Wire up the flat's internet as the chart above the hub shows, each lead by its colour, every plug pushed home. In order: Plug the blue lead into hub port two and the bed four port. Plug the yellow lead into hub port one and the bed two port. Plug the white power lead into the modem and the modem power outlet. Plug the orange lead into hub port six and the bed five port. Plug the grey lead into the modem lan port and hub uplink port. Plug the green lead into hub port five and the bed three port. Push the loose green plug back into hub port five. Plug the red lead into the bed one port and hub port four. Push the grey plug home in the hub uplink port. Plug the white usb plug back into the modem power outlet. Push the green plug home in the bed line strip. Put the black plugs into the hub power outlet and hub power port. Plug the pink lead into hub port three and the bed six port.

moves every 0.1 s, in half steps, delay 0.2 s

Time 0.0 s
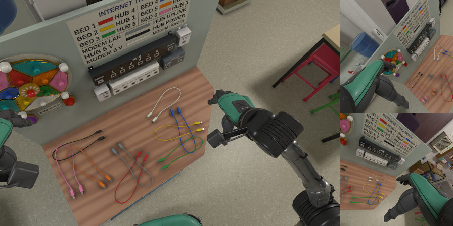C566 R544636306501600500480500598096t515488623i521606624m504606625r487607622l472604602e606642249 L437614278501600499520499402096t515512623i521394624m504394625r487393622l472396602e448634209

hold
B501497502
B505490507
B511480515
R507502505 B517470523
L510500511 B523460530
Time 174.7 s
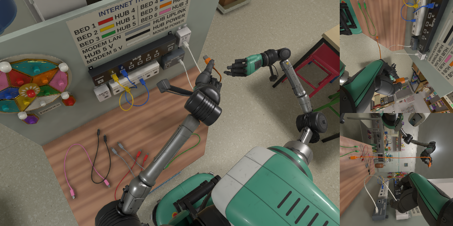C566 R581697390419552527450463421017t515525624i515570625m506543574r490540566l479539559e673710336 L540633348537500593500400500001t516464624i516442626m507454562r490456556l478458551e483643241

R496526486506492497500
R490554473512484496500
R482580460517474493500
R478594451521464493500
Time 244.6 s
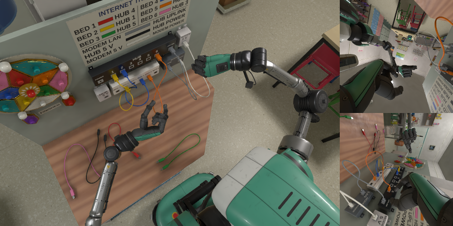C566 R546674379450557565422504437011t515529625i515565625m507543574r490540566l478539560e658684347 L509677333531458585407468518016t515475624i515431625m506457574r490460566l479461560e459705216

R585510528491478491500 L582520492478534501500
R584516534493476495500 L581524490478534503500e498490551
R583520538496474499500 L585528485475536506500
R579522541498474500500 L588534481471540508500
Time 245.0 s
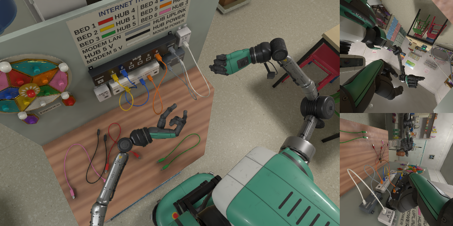C566 R564676383444563554433504425017t515524625i515569625m507543574r490540566l478539560e665687343 L527682331552471581415473545016t515475624i515431625m506457574r490460566l479461560e458705226

R566518537500476500500 L587540475468540513500
R551516531500480502500 L583550471465538520500
R529508518500488502500 L574554471463536524500
Re504494499 L568558469461536526500
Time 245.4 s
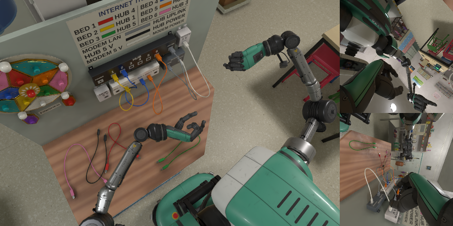C566 R578680390435562543447503415017t515524625i515569625m507543574r490540566l478539560e668690341 L546691326574494567433480572016t515475624i515431625m506457574r490460566l479461560e459702239

L558560469462532530500
L548562469464528532500
L536564470465526536500
L528566471466522540500
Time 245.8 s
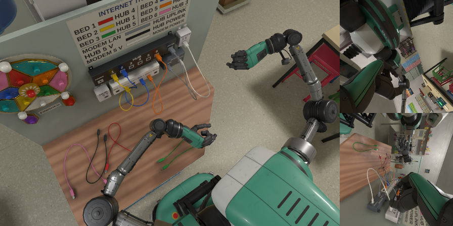C566 R579680390434562542449503414017t515524625i515569625m507543574r490540566l478539560e669689341 L560705319586525545456491589016t515475624i515431625m506457574r490460566l479461560e464697252

L518564473466520542500e530460552
L510564474466516544500
L499562478468514545500
L491560481471512547500
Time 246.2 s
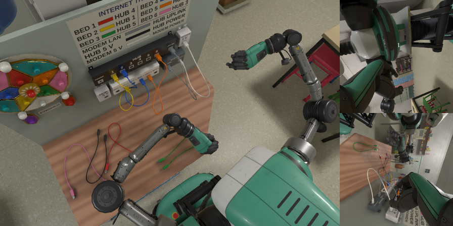C566 R579681390434562542449503414017t515524625i515569625m507543574r490540566l478539560e668690341 L564720312578558522471504596016t515475624i515431625m506457574r490460566l479461560e470690262

L483558484473510551500
L478556487476508552500
L472552488477504552500
L466548491477502552500
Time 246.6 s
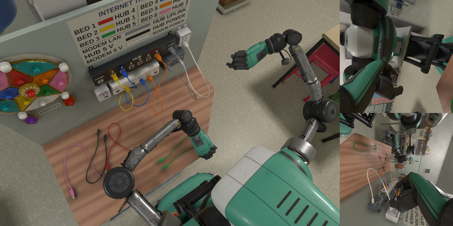C566 R579680390434562542449503414017t515524625i515569625m507543574r490540566l478539560e668690341 L560734308554584502475514596016t515475624i515431625m506457574r490460566l479461560e477684271

L459544496480500554500
L453540499482500553500e543474530
L450536502486498555500e542472526
L446532502486498557500
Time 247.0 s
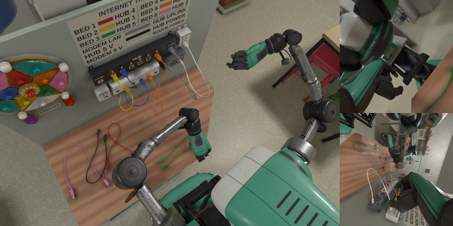C566 R579680390434562542449503414017t515524625i515569625m507543574r490540566l478539560e668690341 L550744306519597487470518594016t515475624i515431625m506457574r490460566l479461560e485679278

L442530505488496556500
L439528509490494556500
L437530512492494556500
L435534512496494553500
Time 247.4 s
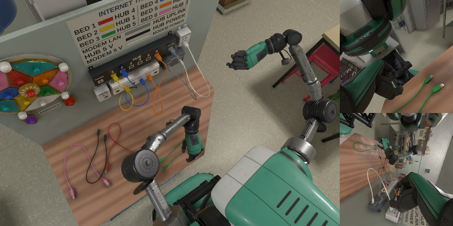C566 R579680390434562542449503414017t515524625i515569625m507543574r490540566l478539560e668690341 L536751307480595478460513591016t515475624i515431625m506457574r490460566l479461560e494676283

L436550508499494545500e515528516
L442562503499496536500e504544514
L457564496499498520500
L475554496499500508500e495538505
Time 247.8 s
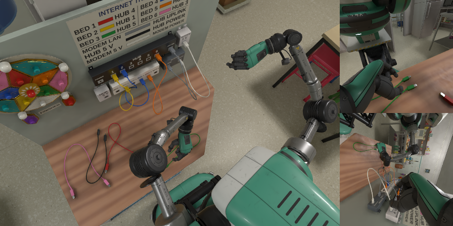C566 R579680390434562542449503414017t515524625i515569625m507543574r490540566l478539560e668689341 L522761308451583474454501589016t515475624i515431625m506457574r490460566l479461560e498681286

L491530495e492522499
Le494512499
L502500500502500500500
L500500500
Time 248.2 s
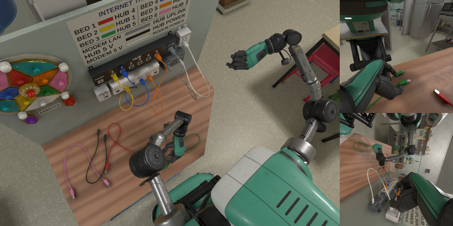C566 R579680391434562542449503414017t515524625i515569625m507543574r490540566l478539560e668690341 L519768307448581473454500589016t515475624i515431625m506457574r490460566l479461560e497686287

hold
hold
L496510499501500496500
L491520497501498494500e483520492
L487524496501498492500e476528489
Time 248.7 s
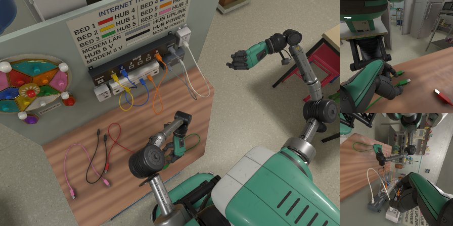C566 R579681390434562542449503414017t515524625i515569625m507543574r490540566l478539560e668690341 L519768307448581474454499589016t515475624i515431625m506457574r490460566l479461560e496687287

L487522496503498491500e478524491
L489518496e485514492
L491514495t500497500i500502500
Lt500495500i500504500
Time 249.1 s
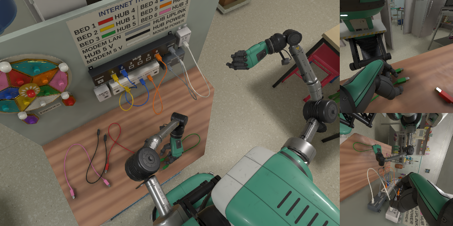C566 R579681390434562542449503414017t515524625i515569625m507543574r490540566l478539560e668690341 L516773307453584474453501588016t515475624i515431625m506457574r490460566l479461560e492692285

Li500504500
Lt499495500i500504500
Lt499496500i500505500
Lt498496500
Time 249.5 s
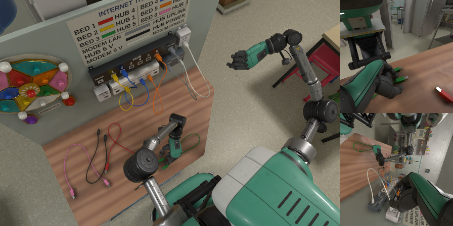C566 R579680390434562542449503414017t515524625i515569625m507543574r490540566l478539560e668690341 L516774306453584474453501588012t516472624i515434625m506457574r490460566l479461560e492692284

Lt498495500i500505500
L498506500t498495500i500506500
Lt499495500i501506500
Lt499494499i501507499
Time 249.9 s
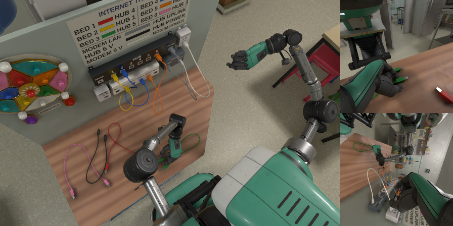C566 R579680390434562542449503414017t515524625i515569625m507543574r490540566l478539560e668690341 L516774306453584474453501588006t516468625i516437626m506457574r490460566l479461560e492692284

Lt499494499i501508499
Lt499494498i501507498
Lt500483494i502517494m501500498r500500498l500500498
Lt501473488i504526487m501500497r500500497
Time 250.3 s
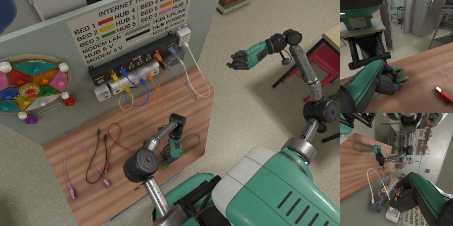C566 R579680390434562542449503414017t515524625i515569625m507543574r490540566l478539560e668690341 L516774306453584474453501588002t517465625i516441626m506457574r490460566l479461560e492692284

Lt502469486i505529485l501500497
Lm500500497r500500497
L500500500t502471487m500500497r500500497l501499498
L500474500507502503500m500500497l501499498
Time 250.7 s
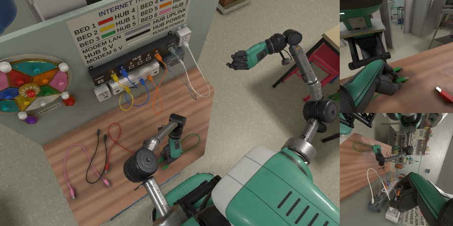C566 R579680390434562542449503414017t515524625i515569625m507543574r490540566l478539560e668690341 L516774306453584474453500588000t517463624i517442626m507457571r490460563l479461557e492692284

L502444500513506506500m500500497r500500497l500500498
L504428501526510514500t501478491i503522490m500500497l500500498
L508430501537516519500t501486495i502514495m500500497r500499497l500500498
L510432502546518521500m500500497l500499498
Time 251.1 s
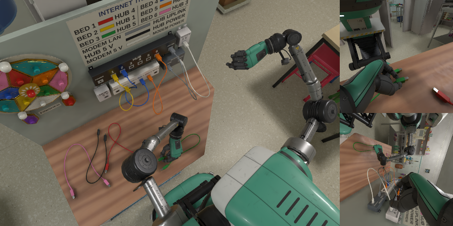C566 R579681391434562542449503414017t515524625i515569625m507543574r490540566l478539560e668690341 L516767307450584481455493589000t516464624i517443626m507457568r490460560l479460554e490683282

L513434506548518521500m500500497r500499498l500499498
L514436510549518519500m500499498r499499498
L514438514549520515500
L515438516548520513500
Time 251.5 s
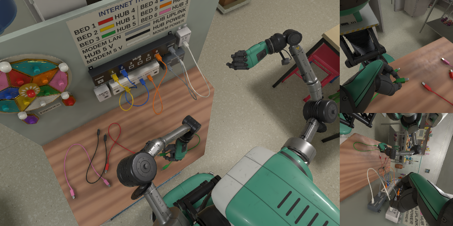C566 R579680390434562542449503414017t515524625i515569625m507543574r490540566l478539560e668690341 L517753309437576516471458586000t515464624i517442626m507456564r491459557l479459552e490666276

L515440516550520513500t504486496m500499499r500498499l500499499
L515442518552518510500
L515442520552520508500
L515444522552520506500
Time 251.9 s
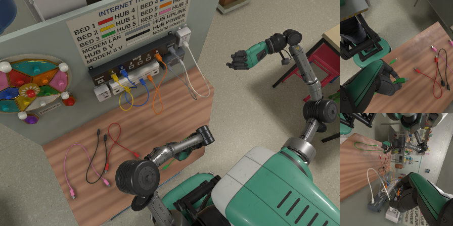C566 R579680390434562542449503414017t515524625i515569625m507543574r490540566l478539560e668690341 L520739314435557550487427567001t516464624i517442626m507455563r490458556l478458551e492654268

L515444522552520506500e510458460
L516446524553520504500
L516444526553520500500
L516442528550520498500t503484494i502516494
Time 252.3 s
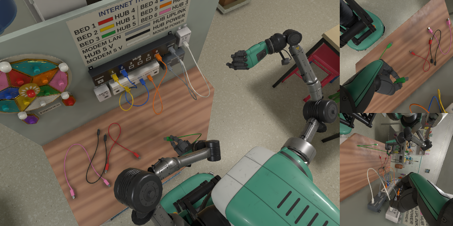C566 R579681390434562542449503414017t515524625i515569625m507543574r490540566l478539560e668690341 L524726320442530576499407536001t517464625i517442626m507455562r490457556l478458551e493645259

L517436532546524497500t502485495i501514495e477498471
L522418539528530496500e458510462
L525398545510534499500t502483493i502517493e454508448
L524388549502538500500t502485494i503516494e463504443
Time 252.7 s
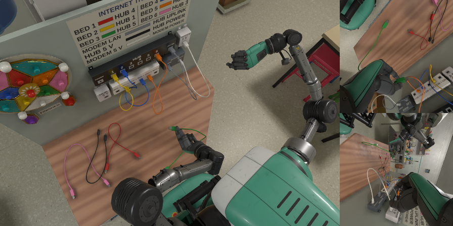C566 R579680390434562542449503414017t515524625i515569625m507543574r490540566l478539560e668689341 L528712327456502590500400502001t517464625i516442626m507455562r490457556l478458551e489644252

L523384547500538500500t502486495i503515495e470504450
L521386543500538500500t502483494i503517493e476506461
L520392537500536500500t502480493i503520492e480508473
L515396534500534500500t503477491i504523490e485510482
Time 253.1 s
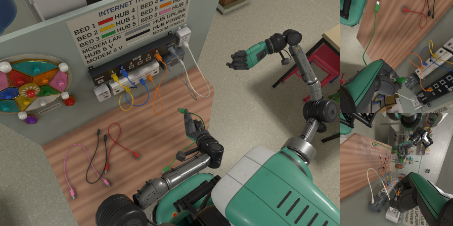C566 R579680390434562542449503414017t515524625i515569625m507543574r490540566l478539560e668689341 L534689337481501598499400501001t517464624i516442626m507455562r490457556l478458551e482645242

L512400528500532502500t503474489i505525488
L510406525500530502500t504472488i506528487
L509410519500528500500t504471487i506529486
L508416515500526500500
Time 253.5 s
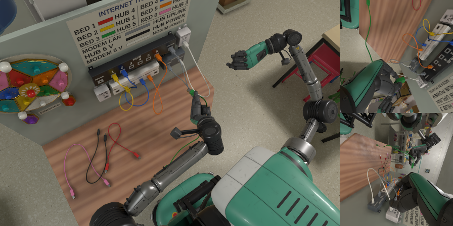C566 R579681390434562542449503414017t515524625i515569625m507543574r490540566l478539560e668690341 L538667344504501600500400501000t517463624i516442626m507455562r490457556l478458551e480647240

L506422511502524500500t503471487i506529485
L503428510502522500500
L501434508500520500500e503498510
L501440504500518502500
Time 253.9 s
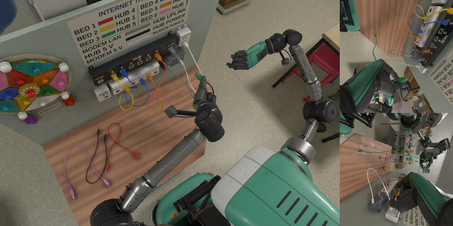C566 R579680390434562542449503414017t515524625i515569625m507543574r490540566l478539560e668690341 L540650347522500597499400500000t517463624i516442626m507455562r490457556l478458551e479648243

L500446502502516502500
L500454502500512500500
L498460502500508500500t502478491i504523490
L500476502t501487496i502514495
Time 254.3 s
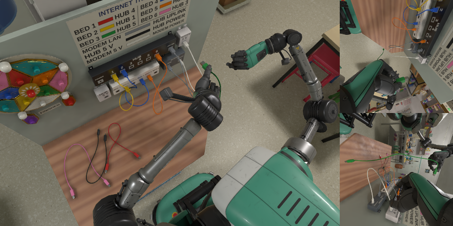C566 R579680390434562542449503414017t515524625i515569625m507543574r490540566l478539560e668689341 L540638348534500594500400500000t517463624i516442626m507455562r490457556l478458551e481648245

hold
hold
hold
hold
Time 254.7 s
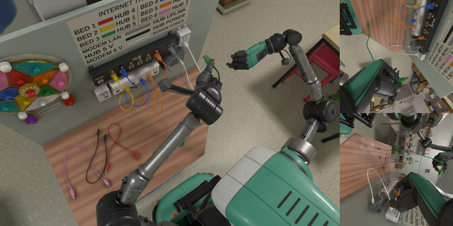C566 R579681390434562542449503414017t515524625i515569625m507543574r490540566l478539560e668689341 L540634348537501593500400500001t516464625i516442626m507455562r490457556l478458551e481647246

hold
hold
L500498498
hold
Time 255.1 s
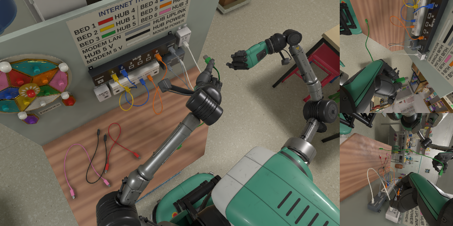C566 R579680390434562542449503414017t515524625i515569625m507543574r490540566l478539560e668689341 L540634348537500593500400500001t516464625i516442626m507455562r490457556l478458551e481647246

hold
hold
hold
hold
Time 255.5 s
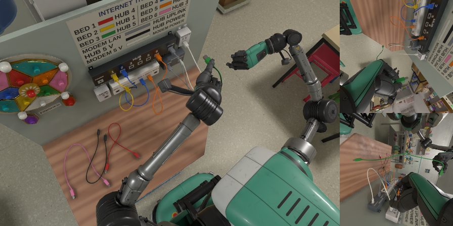C566 R579680390434562542449503414017t515524625i515569625m507543574r490540566l478539560e668689341 L540633348537500593500400500001t516464625i516442626m507455562r490457556l478458551e481647246

hold
hold
hold
hold
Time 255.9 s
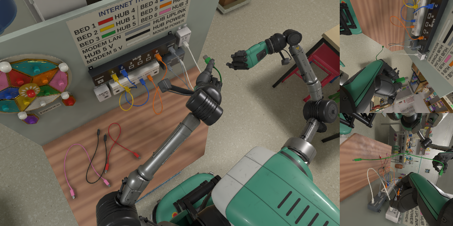C566 R579680390434562542449503414017t515524625i515569625m507543574r490540566l478539560e668689341 L540633348537500593500400500001t516464625i516442626m507455562r490457556l478458551e481647246

hold
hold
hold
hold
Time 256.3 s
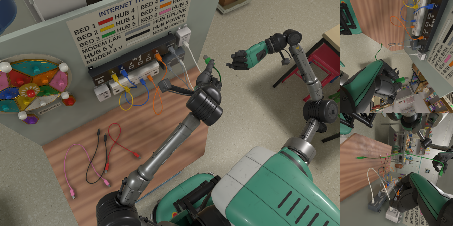C566 R579680390434562542449503414017t515524625i515569625m507543574r490540566l478539560e668689341 L540633348537500593500400500001t516464625i516442626m507455562r490457556l478458551e481647246

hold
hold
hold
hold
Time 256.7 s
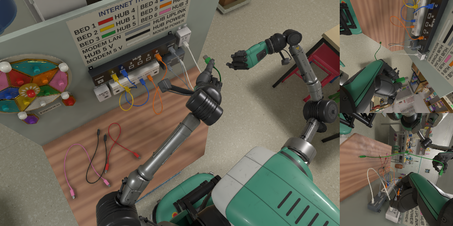C566 R579680390434562542449503414017t515524625i515569625m507543574r490540566l478539560e668689341 L540633348537500593500400500001t516464625i516442626m507455562r490457556l478458551e481647246

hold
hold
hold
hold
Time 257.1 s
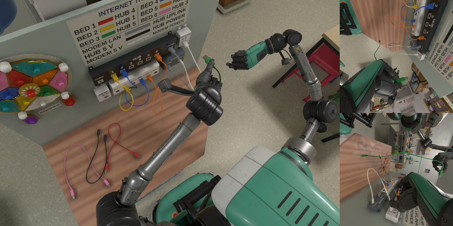C566 R579680390434562542449503414017t515524625i515569625m507543574r490540566l478539560e668689341 L540633348537500593500400500001t516464625i516442626m507455562r490457556l478458551e481647246

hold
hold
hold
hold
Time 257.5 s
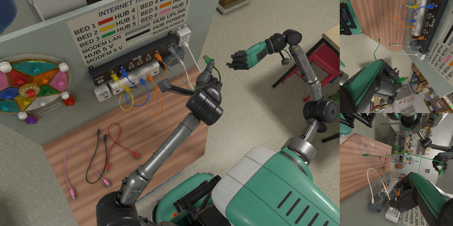C566 R579680390434562542449503414017t515524625i515569625m507543574r490540566l478539560e668689341 L540633348537500593500400500001t516464625i516442626m507455562r490457556l478458551e481647246

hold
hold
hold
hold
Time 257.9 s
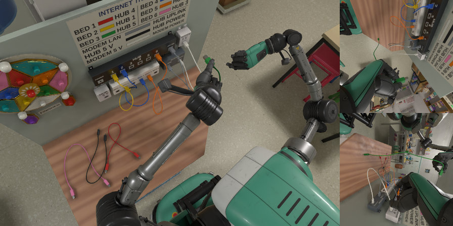C566 R579680390434562542449503414017t515524625i515569625m507543574r490540566l478539560e668689341 L540633348537500593500400500001t516464625i516442626m507455562r490457556l478458551e481647246

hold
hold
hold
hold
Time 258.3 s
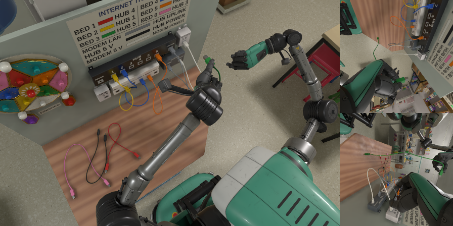C566 R579680390434562542449503414017t515524625i515569625m507543574r490540566l478539560e668689341 L540633348537500593500400500001t516464625i516442626m507455562r490457556l478458551e481647246

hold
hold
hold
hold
